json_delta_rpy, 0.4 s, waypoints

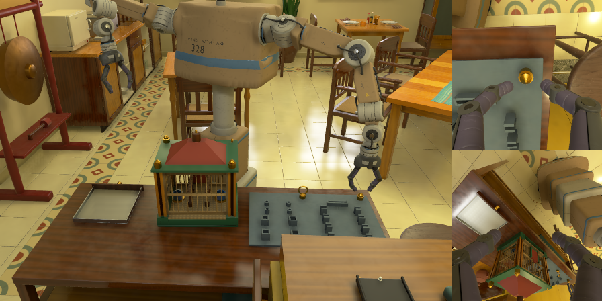R 325 -301 359, 6 23 -97, -96 26 0, 69, tips 0 -43 146, 0 42 147. L 139 665 57, 0 0 -100, -43 90 0, 36, tips 0 27 146, 0 -26 146. Base. Camera 1432 790 854, -78 -42 -47, -47 88 -1

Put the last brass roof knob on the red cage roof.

{"right": {"position": {"x": -0.1, "y": -0.1, "z": 0.0}, "rotation": {"roll": 0.1, "pitch": 0.0, "yaw": 0.0}, "thumb": {"thumb_x": 0.0, "thumb_y": -0.3, "thumb_z": 0.0}, "index": {"index_x": 0.0, "index_y": 0.4, "index_z": 0.0}}, "left": {"position": {"x": 1.1, "y": -1.1, "z": -29.9}, "rotation": {"roll": 0.4, "pitch": 0.0, "yaw": 0.9}, "grip": 0.28, "thumb": {"thumb_x": 0.0, "thumb_y": 0.1, "thumb_z": 0.0}, "index": {"index_x": 0.0, "index_y": 0.8, "index_z": -0.1}}}
